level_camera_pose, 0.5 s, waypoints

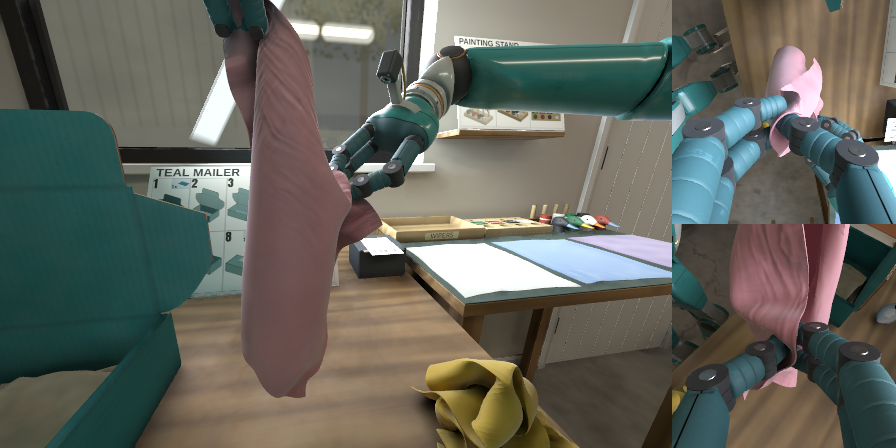R 12 30 257, -61 61 -50, -71 -16 69, 0, tips 0 -3 145, 12 4 147, -12 7 147. L -68 -103 201, -1 100 -1, 2 1 100, 0, tips 0 2 145, 12 -6 147, -12 -3 147. Base. Head -25 15. Camera 277, 0 26 97, 100 0 0
R503508314439561450429484569000t500500500i500500500m500500500 L483474300499600499502501600000t500500500i500500500m500500500 B500500500 E500500

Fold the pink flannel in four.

R501506321451573453419481555000t500522486i500481489m500480490 L482478297500600499471500596000t500478486i500519491m500518490 E501501
